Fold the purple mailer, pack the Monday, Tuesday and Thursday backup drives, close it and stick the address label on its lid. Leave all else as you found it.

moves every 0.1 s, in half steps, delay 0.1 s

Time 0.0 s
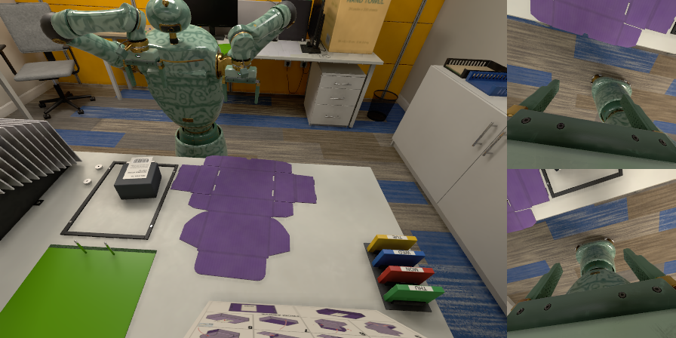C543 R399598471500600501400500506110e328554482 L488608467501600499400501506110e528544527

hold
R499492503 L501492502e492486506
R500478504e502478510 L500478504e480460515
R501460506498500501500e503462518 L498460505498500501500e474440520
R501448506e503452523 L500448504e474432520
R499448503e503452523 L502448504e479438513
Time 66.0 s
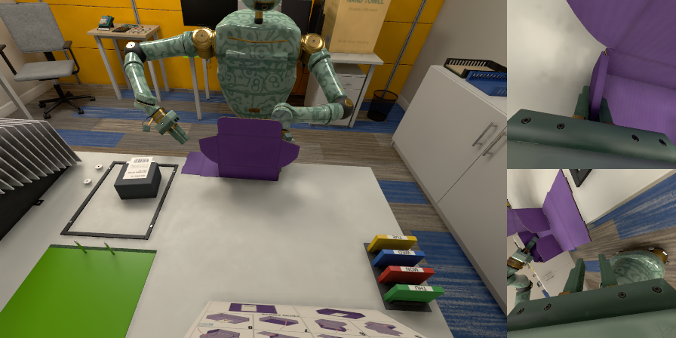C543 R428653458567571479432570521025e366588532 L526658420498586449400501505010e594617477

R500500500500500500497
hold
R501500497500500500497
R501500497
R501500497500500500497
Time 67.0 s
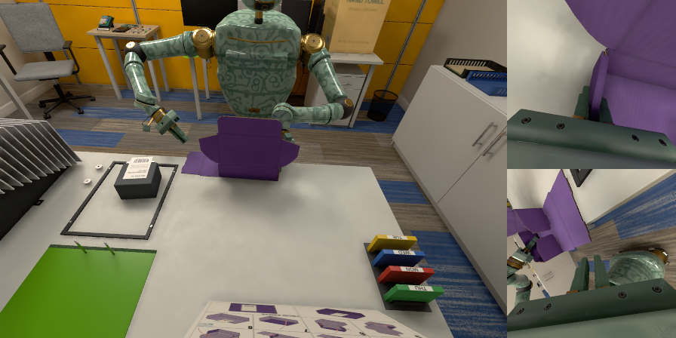C543 R428652458567571479432571521010e366588532 L526658420498586449400501505010e594617477

R504504498500500496495 L499522498496500502490
R507520497495506483500
R512538493488512472500
R511546491486516467500
R511544491487516469500
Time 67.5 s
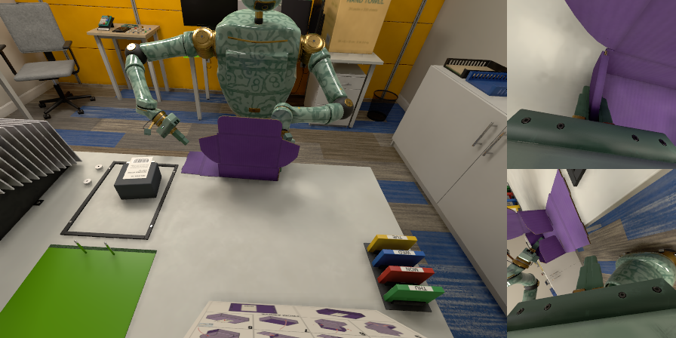C543 R430656458573562473441578520000e366590532 L526659420498586449400501505009e594617477

R509538492488514472500e512558517 L499522498494500502500
R509532492490512476500e519578529
R514532492491512478500e526588537
R542526476490510481500e540596522
R569520462491506484500e551600502
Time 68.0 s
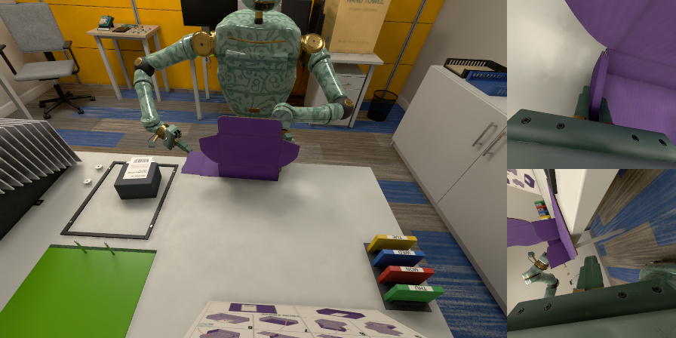C543 R432666455582539458465592518000e370607537 L526659420498586449400501505009e594617477

R573514458496504491500e549582488
R559508464499502498500e536552482
R534484477501500502500e510510487
R509462492502500506500
R499450494504496509500
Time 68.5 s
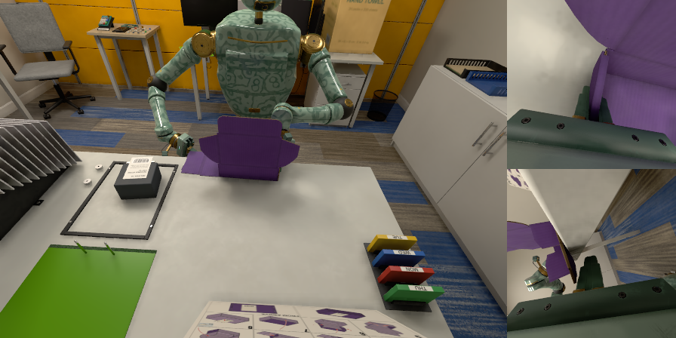C543 R447668447583531454473595515000e380624535 L526659420498586449400501505009e594617477

R502448490507490512500
R504446479510480519500
R505444472512470528500
R506442469513464536500
R510442472512460538500
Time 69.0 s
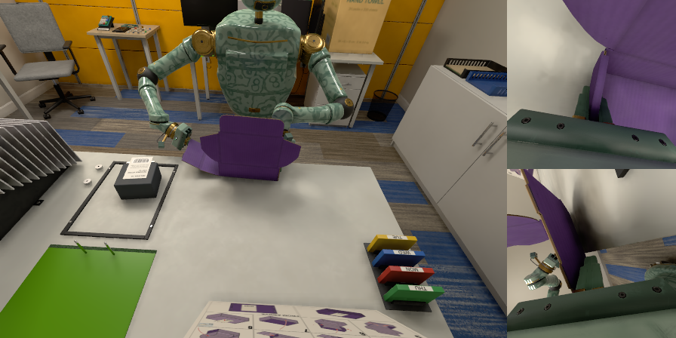C543 R448654444583546468456589516000e374611525 L526659420497586449400500505009e594617477

R510442472504462540500
R510446472493470535514
R516454461481484526500 L499522498
R525466446472494512528
R537486434470498502500
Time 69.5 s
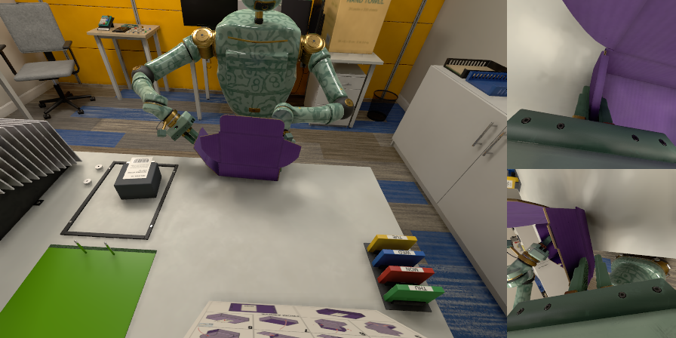C543 R451639436569571488428570499014e379603506 L526659420497586449400500505009e594617477

R548502429471498499522
R561516439475498498500
R567524452480500500500
R561530470487504510500
R553530482492510523500
